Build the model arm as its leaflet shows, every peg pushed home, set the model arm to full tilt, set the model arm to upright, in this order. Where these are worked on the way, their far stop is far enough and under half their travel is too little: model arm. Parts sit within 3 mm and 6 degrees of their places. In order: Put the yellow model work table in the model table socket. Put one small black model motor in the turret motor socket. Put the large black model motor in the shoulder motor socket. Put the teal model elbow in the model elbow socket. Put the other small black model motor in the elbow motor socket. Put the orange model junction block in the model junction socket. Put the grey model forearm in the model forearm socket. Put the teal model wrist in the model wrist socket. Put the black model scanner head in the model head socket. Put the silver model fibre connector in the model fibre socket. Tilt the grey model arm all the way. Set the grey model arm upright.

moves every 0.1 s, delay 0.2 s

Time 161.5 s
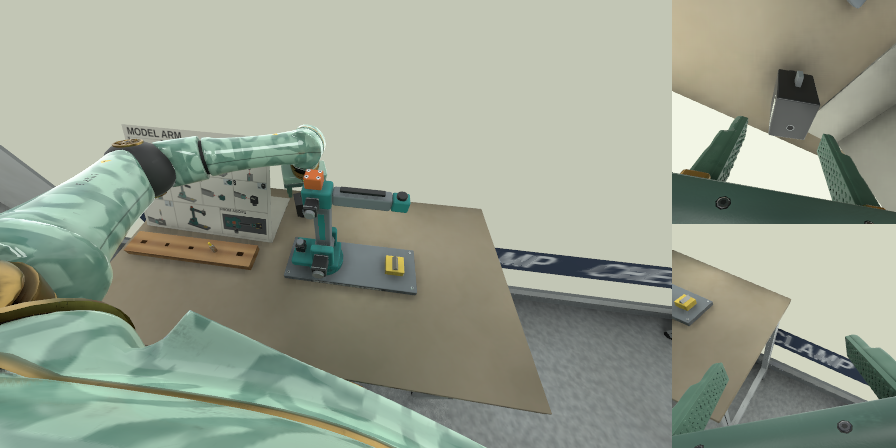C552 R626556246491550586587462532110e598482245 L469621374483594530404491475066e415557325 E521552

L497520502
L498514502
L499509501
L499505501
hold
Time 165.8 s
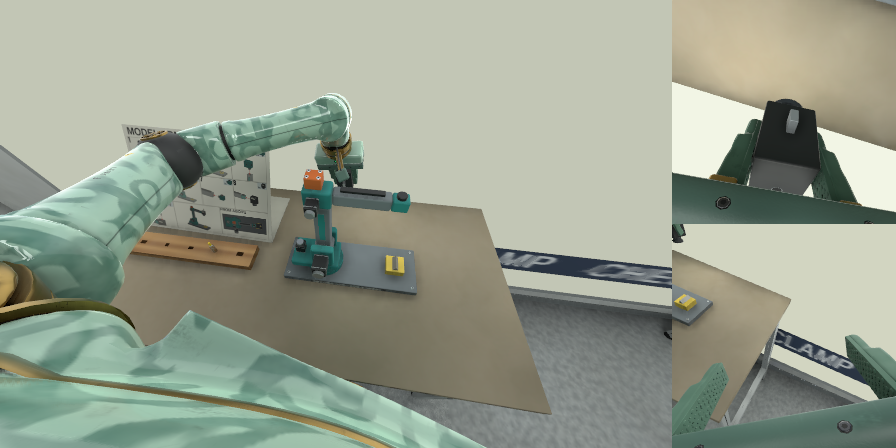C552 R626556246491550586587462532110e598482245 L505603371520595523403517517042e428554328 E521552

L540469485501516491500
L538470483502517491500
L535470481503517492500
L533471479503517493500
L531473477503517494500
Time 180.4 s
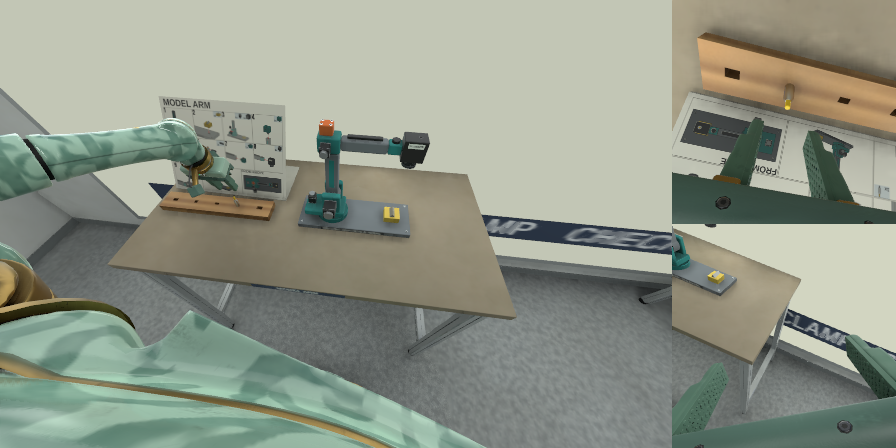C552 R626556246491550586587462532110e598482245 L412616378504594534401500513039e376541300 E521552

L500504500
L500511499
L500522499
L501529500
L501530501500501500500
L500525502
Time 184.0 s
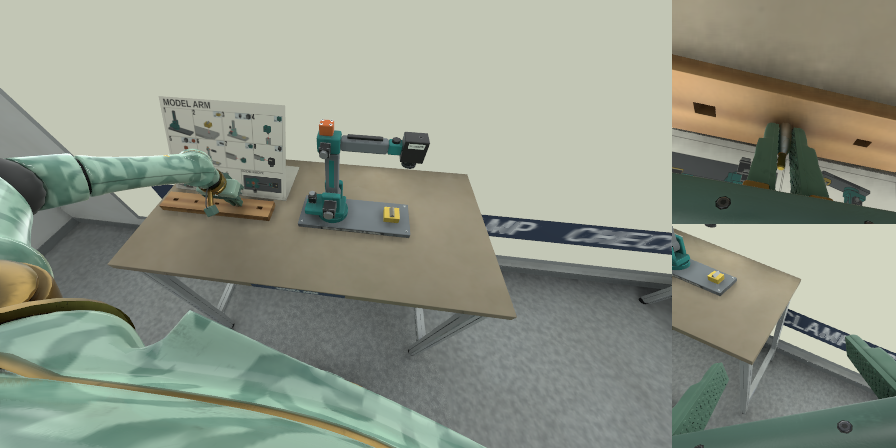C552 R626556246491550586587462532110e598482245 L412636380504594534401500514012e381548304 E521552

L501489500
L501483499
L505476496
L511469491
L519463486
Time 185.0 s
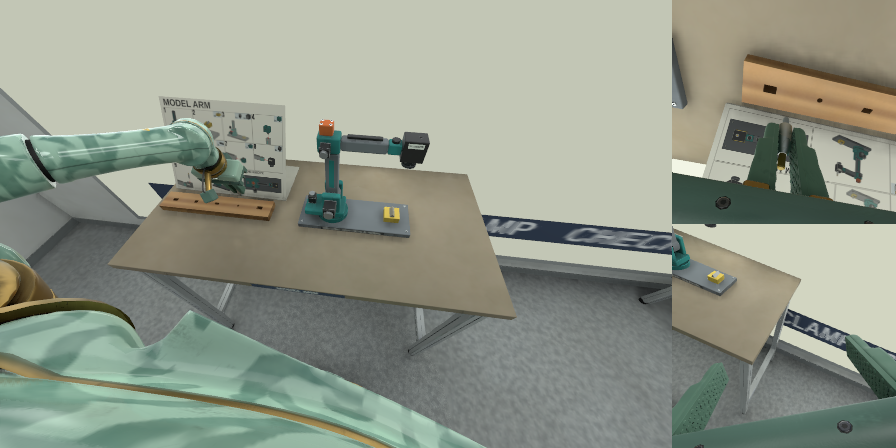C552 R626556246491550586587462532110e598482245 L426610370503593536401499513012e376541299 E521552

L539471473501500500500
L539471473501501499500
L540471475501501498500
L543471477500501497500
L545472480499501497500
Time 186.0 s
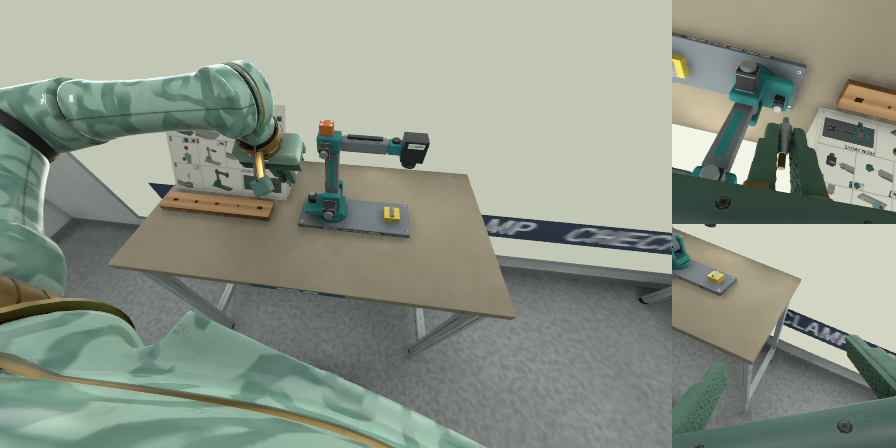C552 R626556246491550586587462532110e598482245 L472578346511592538401505516012e392534316 E521552

L550477500499501500500
L550478505498500501500
L550479510
L549481513500499502500
L548482515500499503500
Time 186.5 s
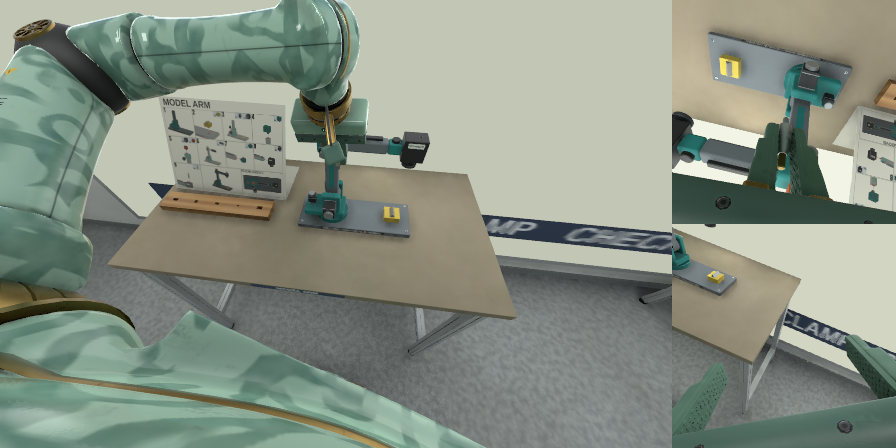C552 R626555246491550586587462532110e598482245 L500565345511593535401506516012e418522328 E521552

L549482516500499503500
L549484517500499503500
L550487518
L547493519501500501500
L539500519
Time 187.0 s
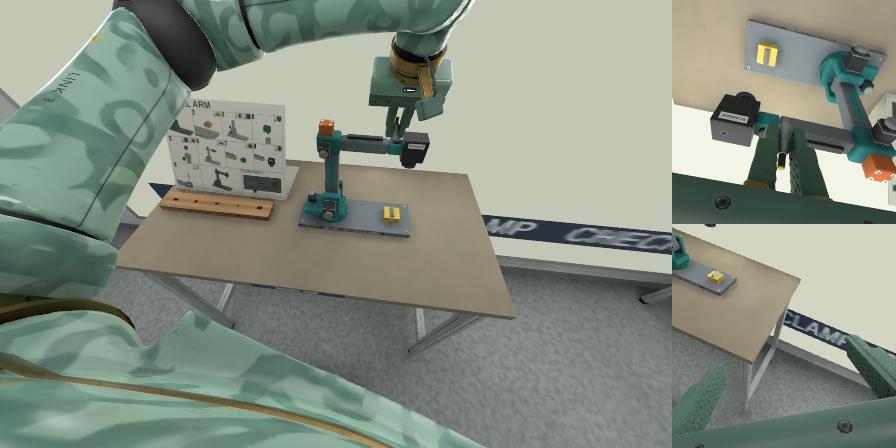C552 R626555246491550586587462532110e598482245 L524557353505594533401500514012e449515328 E521552

L527505516
L513508510
L503507505
hold
L499500502
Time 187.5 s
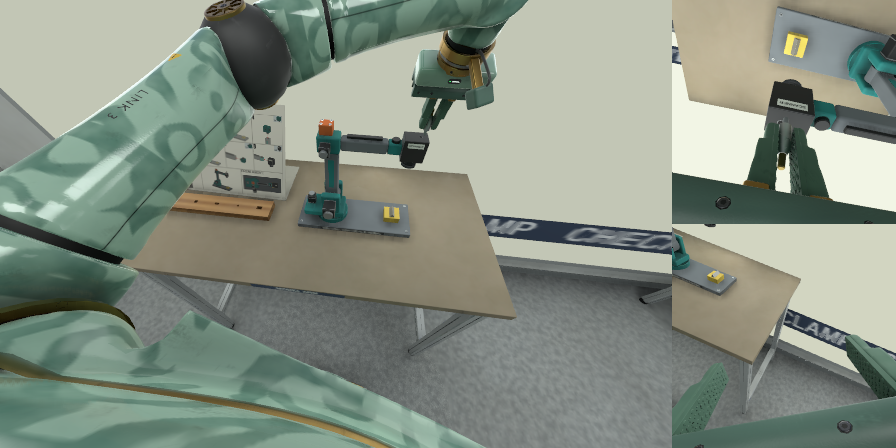C552 R626555246491550586587462532110e598482245 L542558361504594533401499514012e471518323 E521552

hold
hold
L501501504500500500497
L502503509500500500497
L503505512501500499497
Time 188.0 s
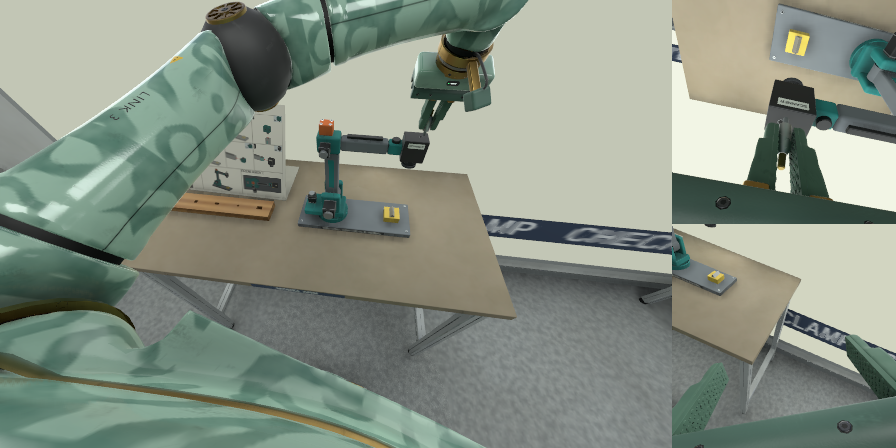C552 R626555246491550586587462532110e598482245 L542558362504594534401499514012e471518323 E521552

L503506513501499499497
L501505509500499500497
L500504504500500500497
L500505501501501500497
L500505500501500500497
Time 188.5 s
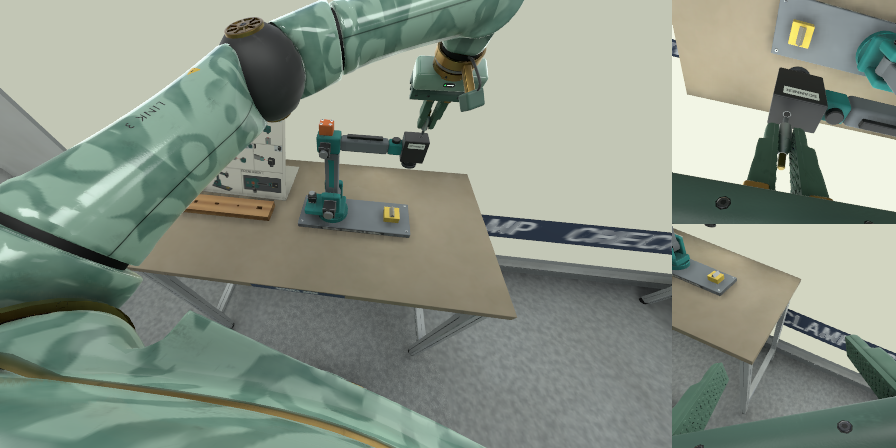C552 R626555246491550586587462532110e598482245 L543561367504594534401499513012e475521321 E521552

L501504500500500500497
L502502500500500500497
L500502501500500500497
L499501502500500499504
L497501501
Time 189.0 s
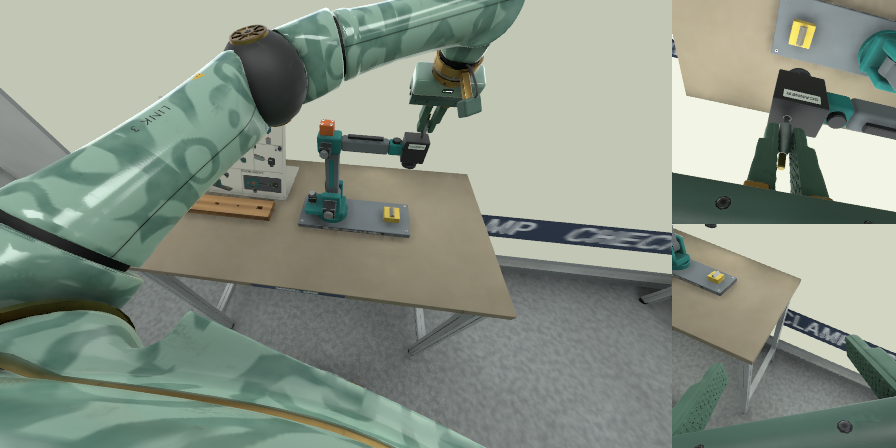C552 R626555246491550586587462532110e598482245 L544563368504594535401499513012e475522322 E521552

L496501499
L498501498
L500501498
L501501499500500501500
L501500501
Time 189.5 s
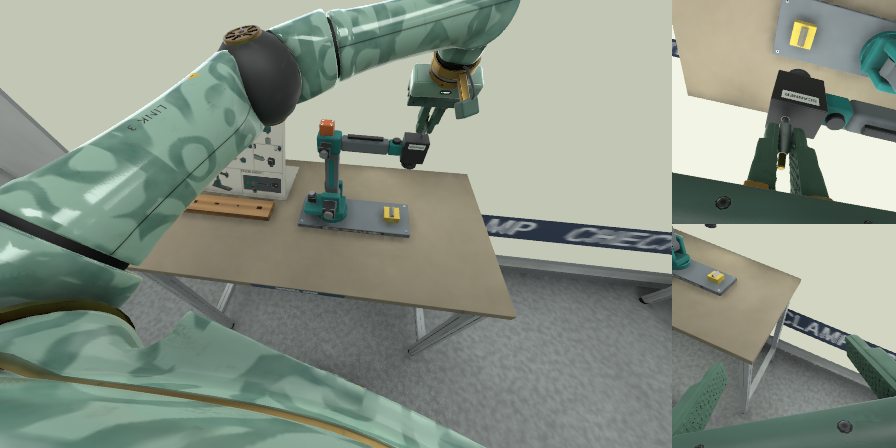C552 R626555246491550586587462532110e598482245 L543564367505594535401500513012e473522323 E521552

L500500501
L499500500
hold
hold
L499502500
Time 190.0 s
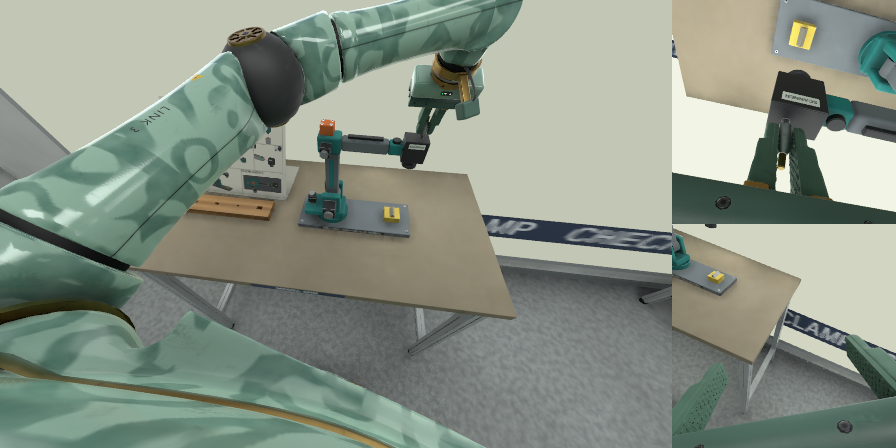C552 R626555246491550586587462532110e598482245 L544564367504594535401500514012e474523322 E521552

L499504500
L497506500
L495506500
L494505501
L492507502
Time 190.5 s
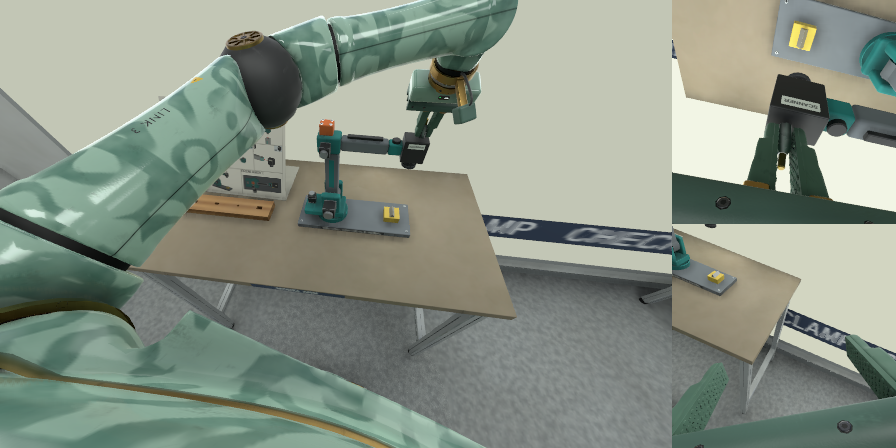C552 R626556246491550586587462532110e598482245 L543566367505594535401500514012e473524323 E521552

L492508502
L492509502
hold
L492509502
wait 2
L496506501
L500503501
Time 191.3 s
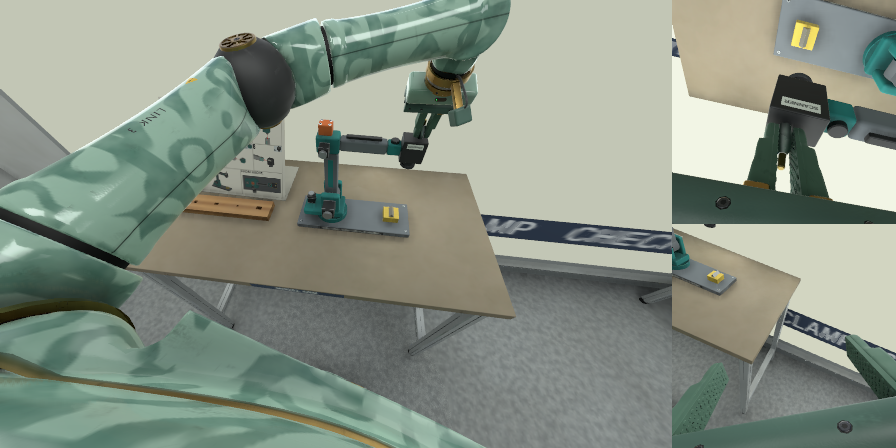C552 R626556246490550586587462532110e597482245 L543566368507593536401502514012e470524324 E521552

L500501501
L499499500
L499498501
L499497500
hold
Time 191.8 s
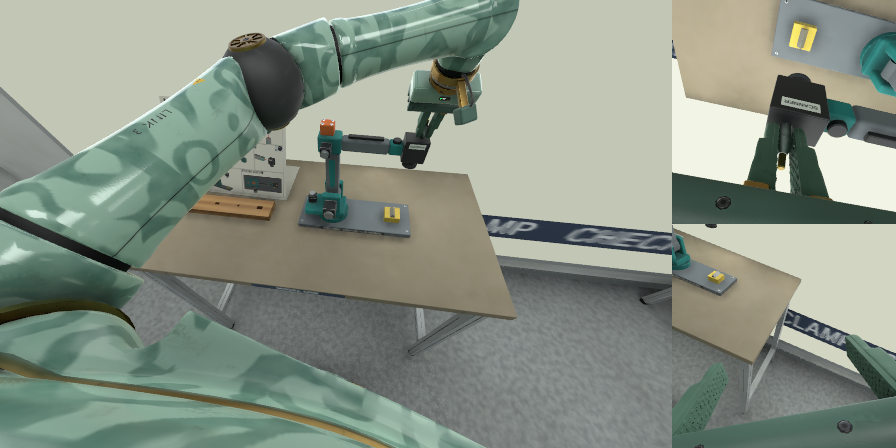C552 R626555246491550586587462532110e598482245 L544566367505594535401500514012e474524323 E521552

hold
L500498500500500500525
hold
hold
hold
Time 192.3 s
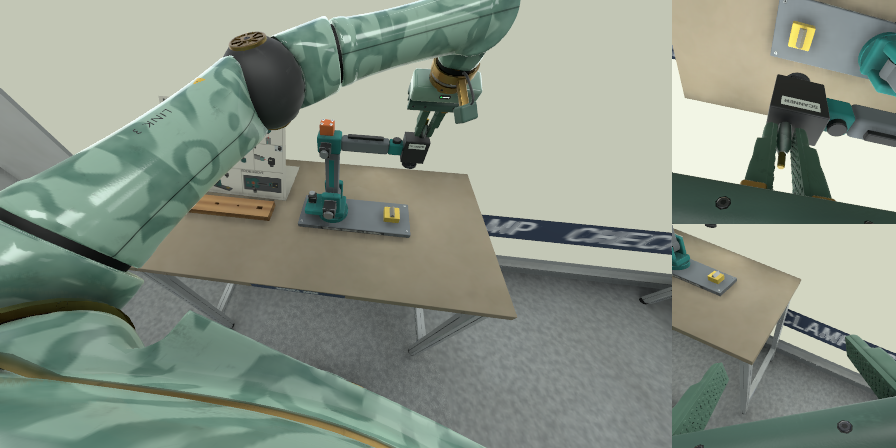C552 R626555246491550586587462532110e598482245 L544565367504594534401499514030e474524322 E521552

hold
hold
L499496498
L499490496
L499482493
L498476490
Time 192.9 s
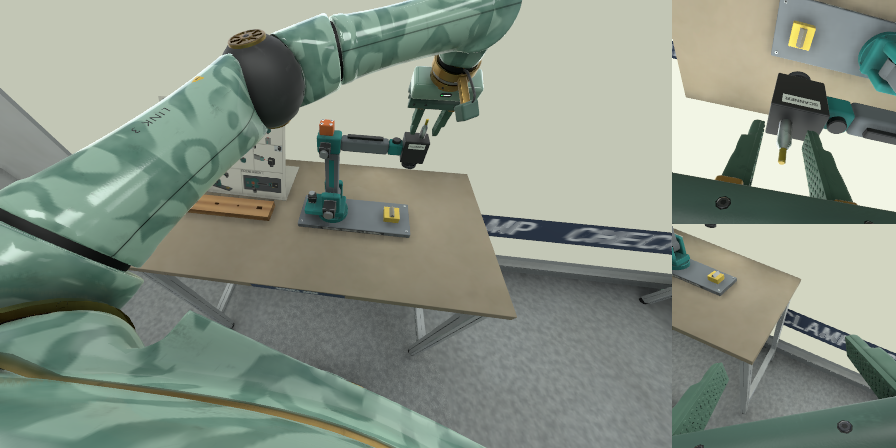C552 R626555246491550586587462532110e598482245 L544564367504594534401500513037e474523322 E521552

L494473484502500500500
Re500499500 L490475479504500499500e480480504
L482487472506501497500
L475501466507502494511
L471513462506503492500
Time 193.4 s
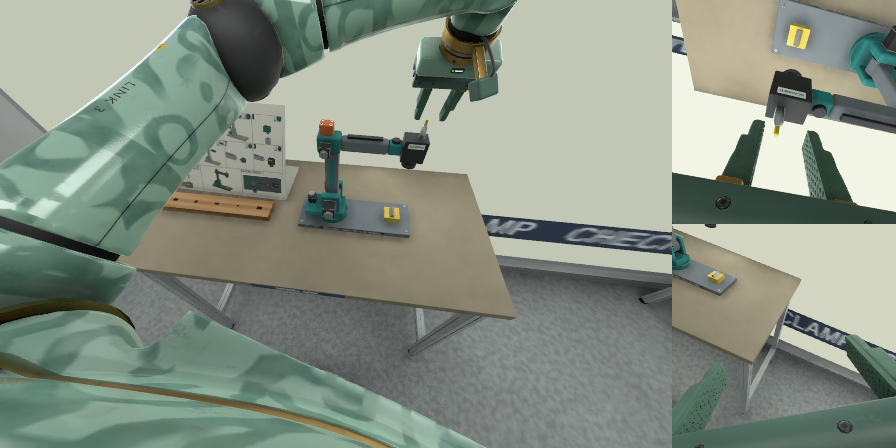C552 R626556246490550586587462532110e598482245 L541552359506592539401500514037e469516323 E521552

L470520461503503491510
L469524462499503492500
L467528464497503494508
L464531474500502497500
L462534485504500500500
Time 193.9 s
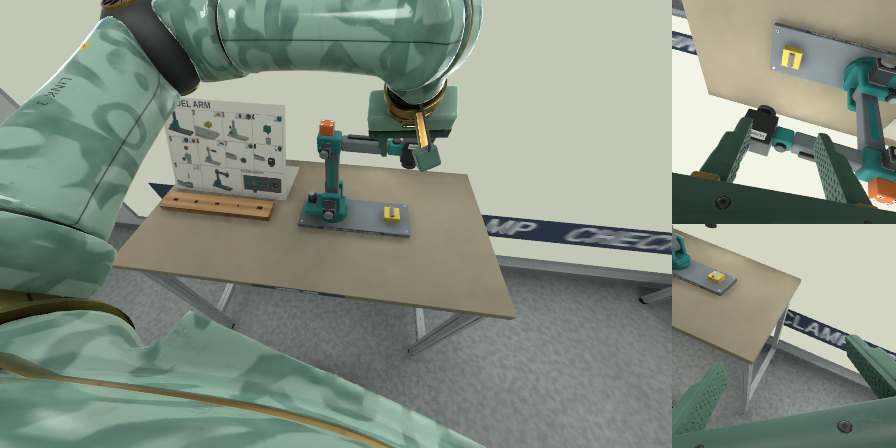C552 R626556246490550586587462532110e598482245 L525560339522586545403514520066e444517329 E521552

L466533500509498502500
L473528514514496503500
L480523521517495503500
L485518523518496503500
L486515523518497502500
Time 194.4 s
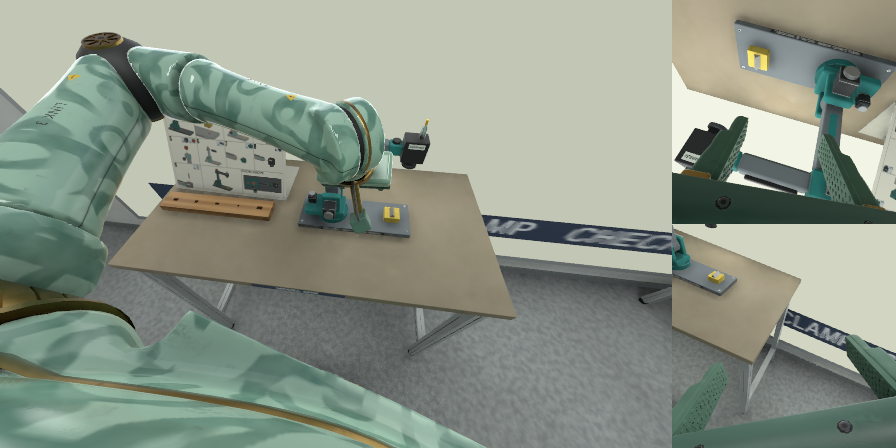C552 R626556246491550586587462532110e598482245 L509575337521580557403512520066e429525331 E521552

L485514523519497501500
L483514523519496501500
L481514522519497500500
L479514522517498500500
L478514521514499500500
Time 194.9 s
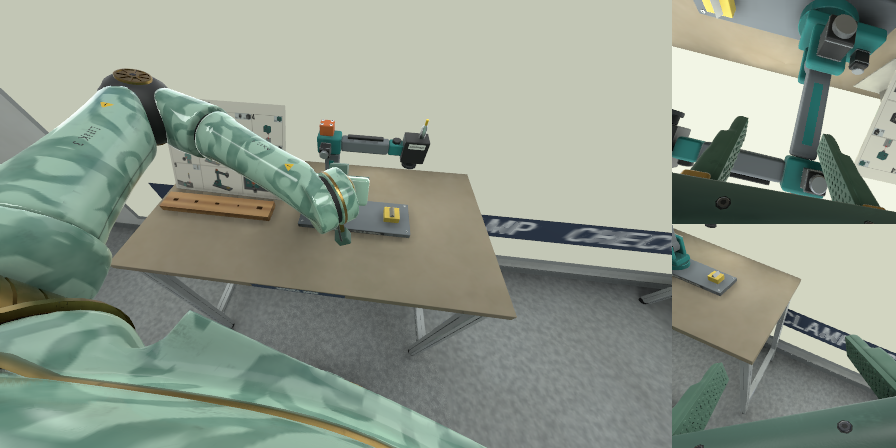C552 R626556246491550586587462532110e598482245 L499585351513553584401502515066e427535331 E521552

L485510517508499499500
L493506512504500499500
L498502506
L499501502
hold
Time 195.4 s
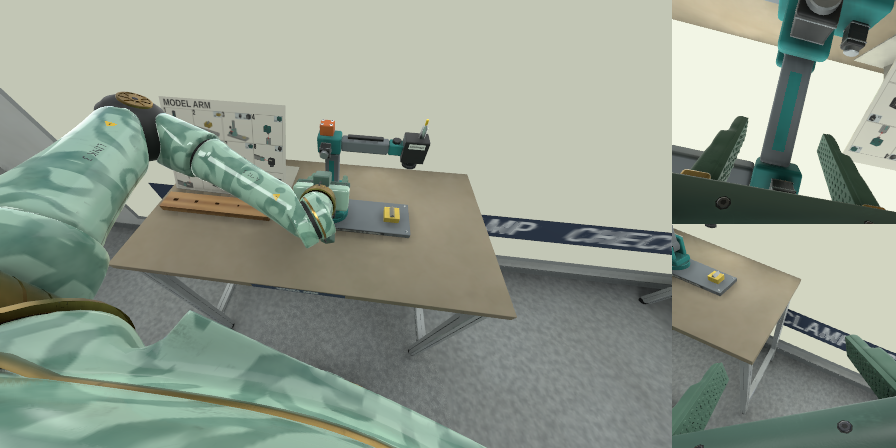C552 R626556246491550586587462532110e598482245 L492591360513537592401500514066e421541329 E521552

hold
L501501504
L502503509
L502506518500499501500
L502509525
L503509524
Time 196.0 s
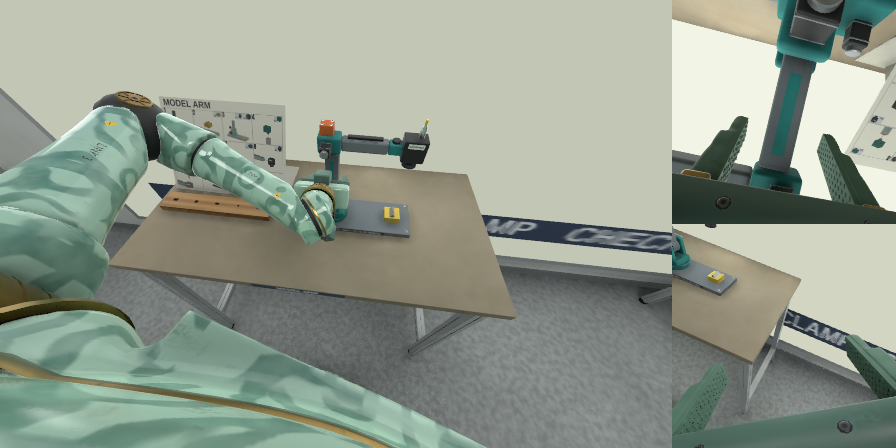C552 R626556246491550586587462532110e598482245 L492592362513537592401500514066e421541329 E521552

L502508520e505494502
L501506515e504496501
L501504511
L501502507
L501502504
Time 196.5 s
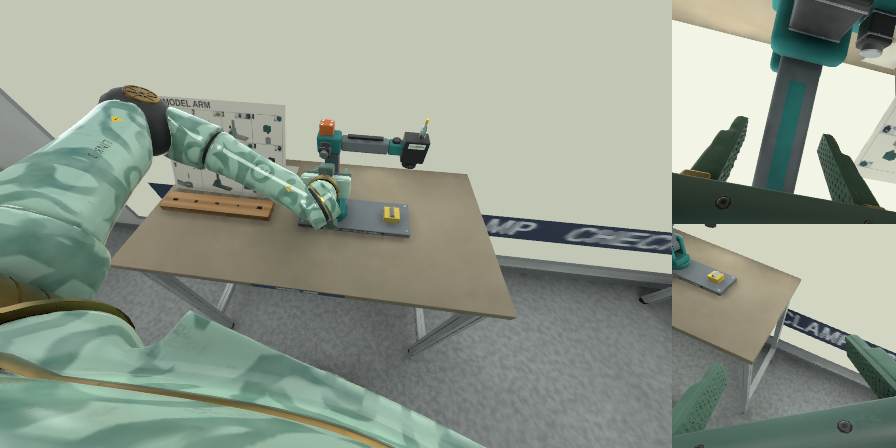C552 R626556246491550586587462532110e598482245 L493596374511537592401499513066e424539330 E521552

L501501502
hold
hold
L499499500499500500495
hold
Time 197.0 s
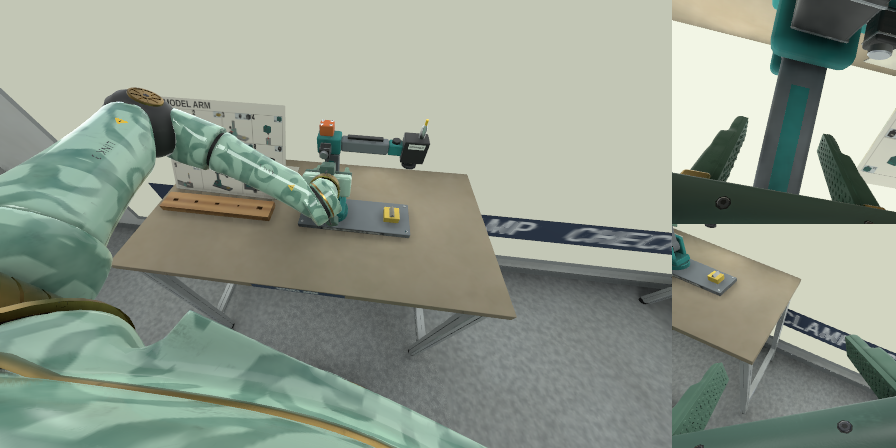C552 R626556246491550586587462532110e598482245 L493598377511537592401499513066e425540330 E521552

hold
hold
hold
hold
L500500499501500500495
L500500499500500500495
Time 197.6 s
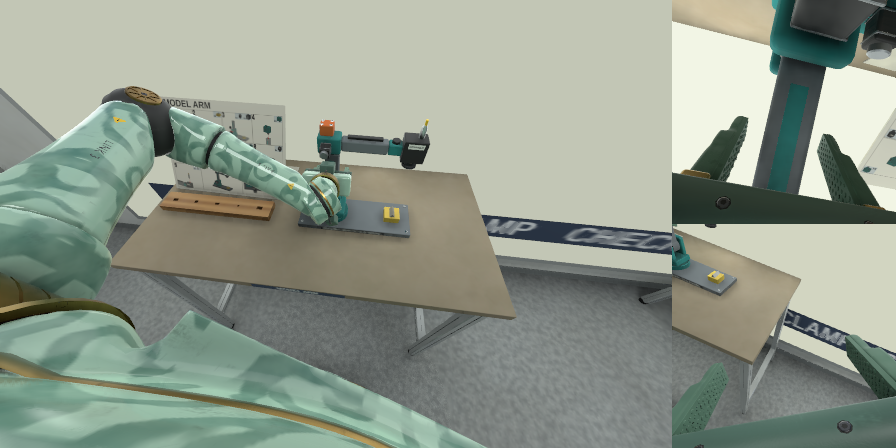C552 R626556246491550586587462532110e598482245 L493597377511538592401499513064e424539330 E521552

L500500500500500500495
L500499500500500500495
L500500499500500500495
L500499500500500500495
L500499500500500500495
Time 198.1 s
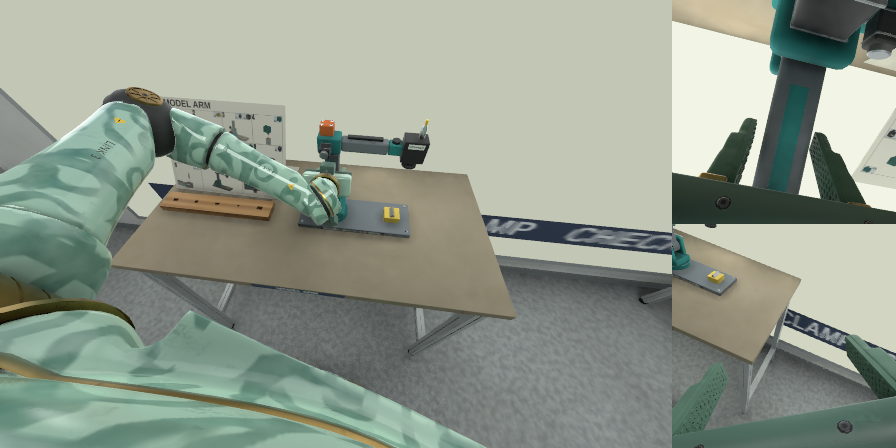C552 R626556246491550586587462532110e598482245 L493598377511538592401499513051e424540330 E521552

L500499500500500500496
L500500499500500500495
L499500499500500500495
hold
hold
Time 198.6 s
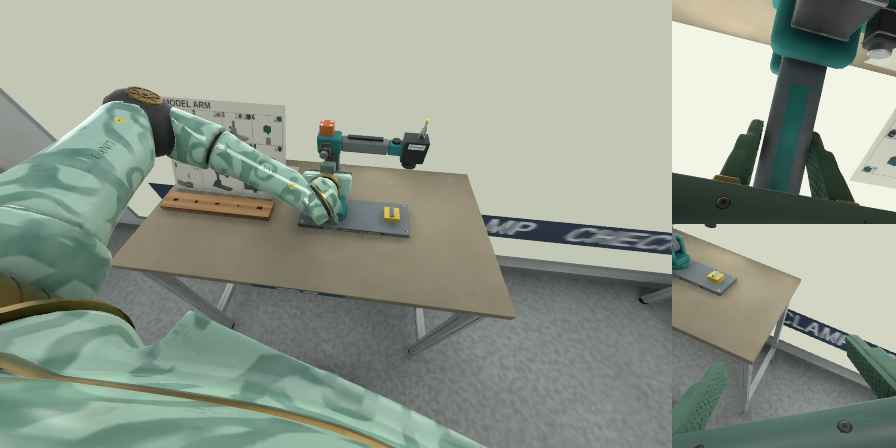C552 R626556246491550586587462532110e598482245 L493597377511538592401499513039e425540330 E521552

L500499500500500500495
hold
L500499500500500500495
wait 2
L501499500500500502500
L503500500501500503500
L505500499501500506500
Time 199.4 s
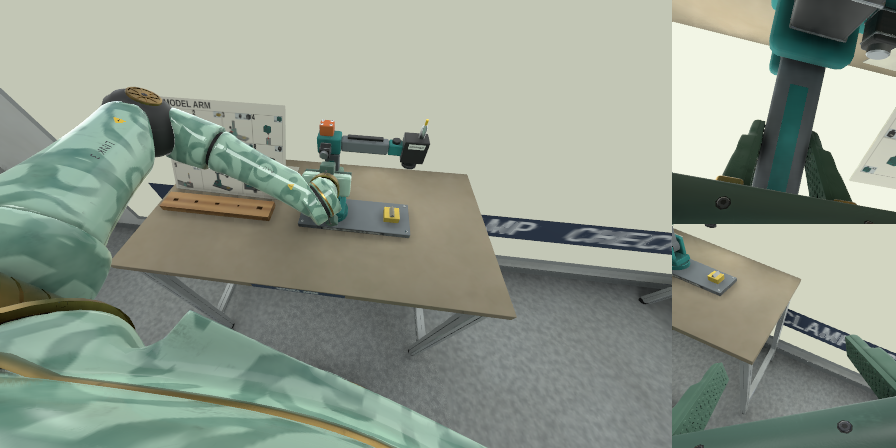C552 R626556246491550586587462532110e598482245 L493598377511538592401498513036e424540330 E521552

L507500499501500509500
L509501499502500511500
L510501499502500513500
L511502499502500513500
L511503499502500514500
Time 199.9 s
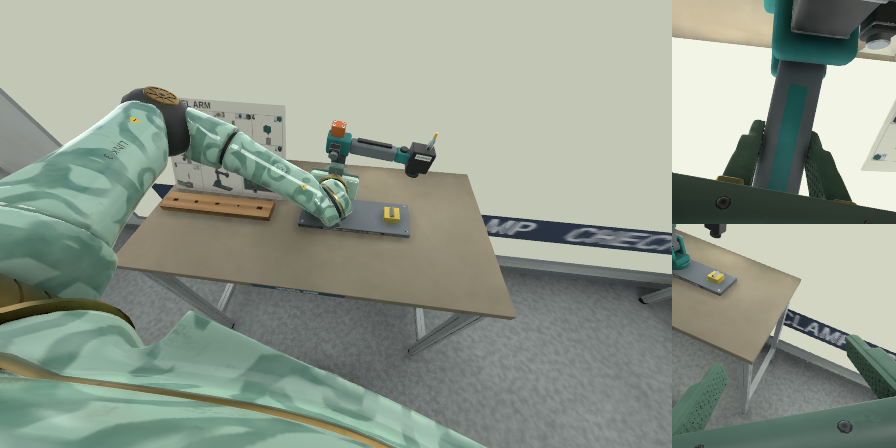C552 R626556246491550586587462532110e598482245 L497598376506537593402483513036e430540331 E521552

L511504499502500514500
L511504499502500514500e524501500
L511505499502501514500
L511505499502501513500
L510506500502501513500
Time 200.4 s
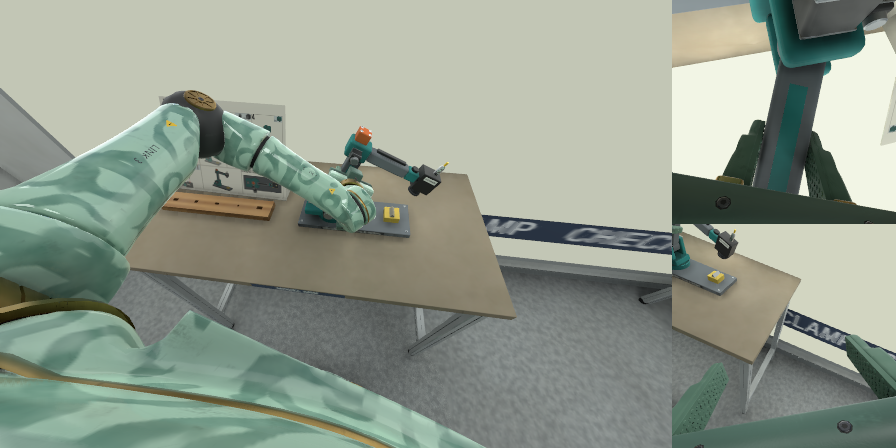C552 R626555246491550586587462532110e598482245 L502599375495534594411456511036e443541331 E521552

L509506500502501512500
L508506500502501510500
L507505500501501508500
L505504500501501505500
L504503501501501504500
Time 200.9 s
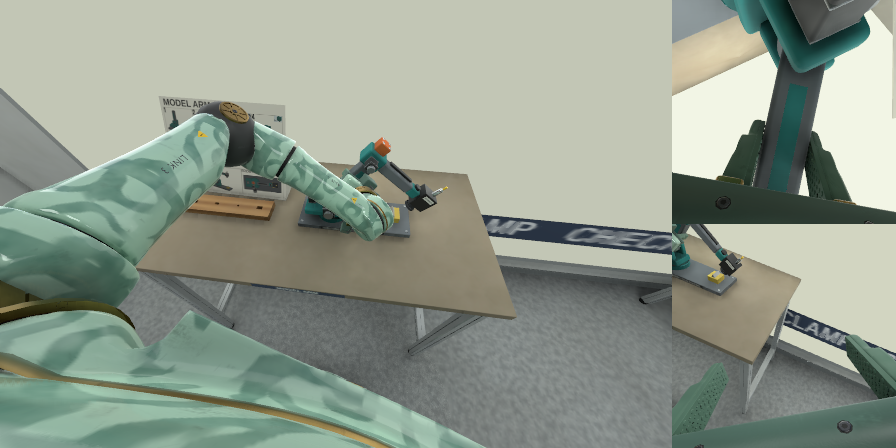C552 R626555246491550586587462532110e598482245 L507602375487529595424435510036e453544330 E521552

hold
hold
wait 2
L503503501500500501500
L502502501500500499500
L500500501499500496500
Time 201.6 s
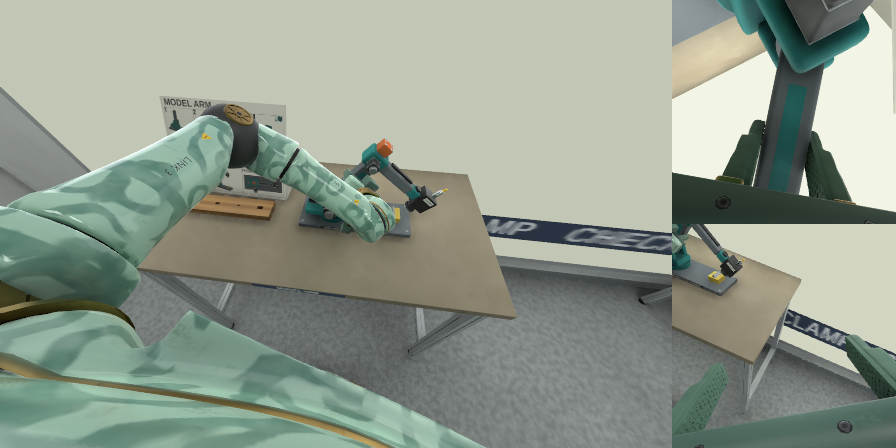C552 R626555246491550586587462532110e599482245 L507602375488528595426434510036e455544330 E521552

L498498501499500492500
L495496501498500487500
L491493502497500483500
L489493502497500481500
L489493502497500482500e476490503
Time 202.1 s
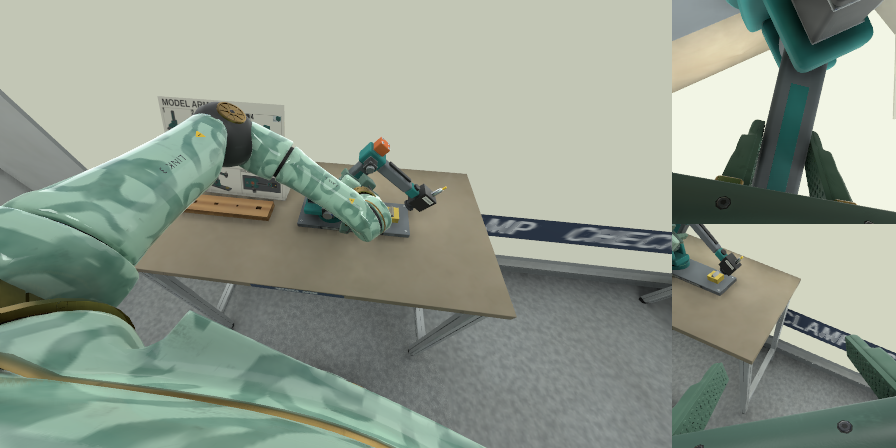C552 R626555246490550586587462532110e598482245 L505601375490529595421440510037e451544330 E521552

L488495502497500483500e477491502
L487495502497500483500
L487496502497499483500
L487497502498499483500
L487498502498499483500
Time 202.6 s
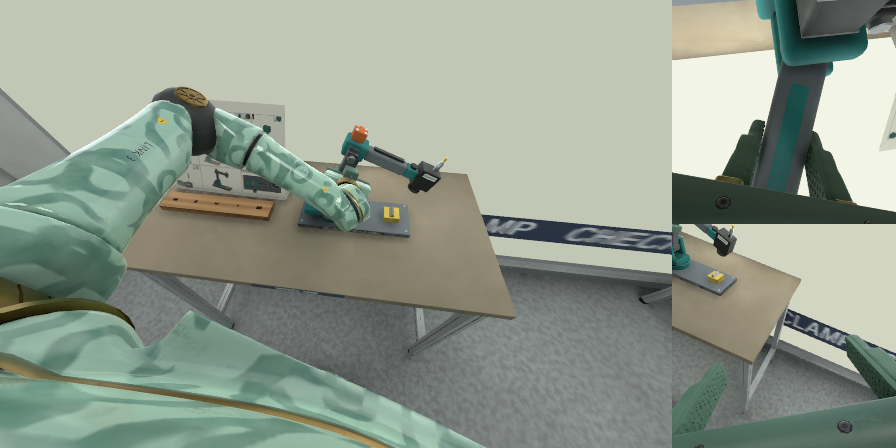C552 R626555246490550586587462532110e598482245 L500598376501536593406468513037e438540332 E521552

L487499502497500485500
L489499501497500487500
L490500501498500489500
L493500501499500492500
L495500501499500495500
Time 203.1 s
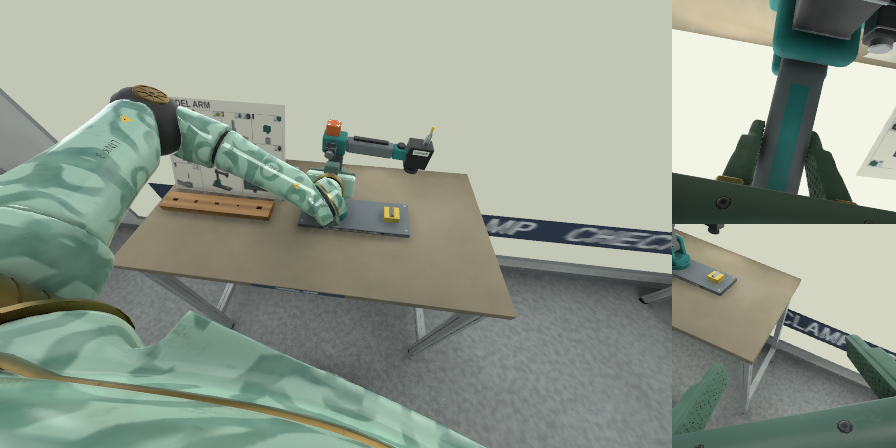C552 R626555246490550586587462532110e598482245 L494597376510538592401494513036e426539331 E521552

hold
L497500500500500497500
hold
hold
L498500500500500499500
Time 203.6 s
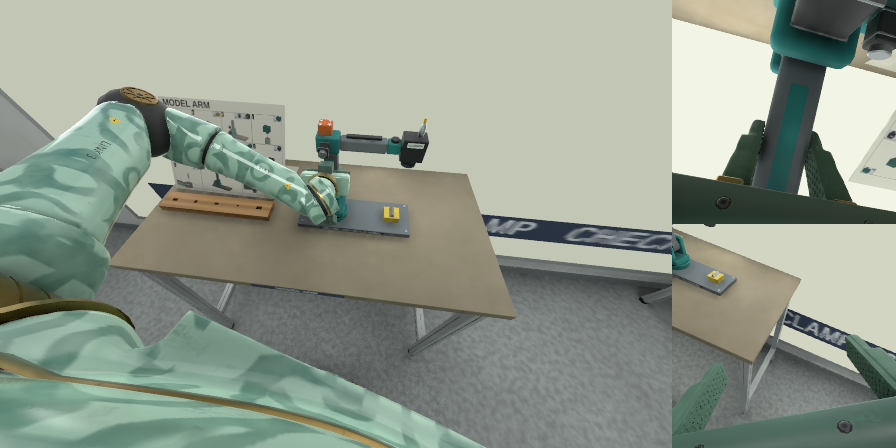C552 R626555246491550586587462532110e598482245 L493597377512537592401501513036e423539330 E521552

L499500500500500500530
hold
hold
hold
L500500499
L499499496
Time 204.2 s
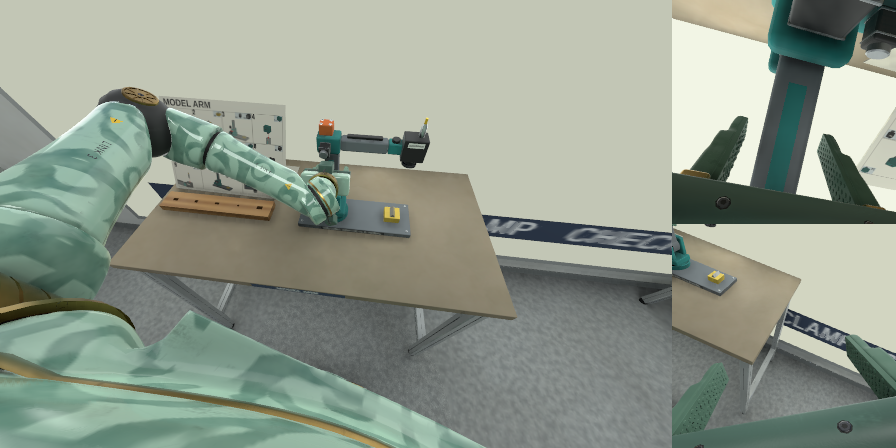C552 R626555246491550586587462532110e598482245 L493597377512537592401501513066e423540330 E521552

L499497492
L498494486e498496500
L497492481
L497490478
L497489475
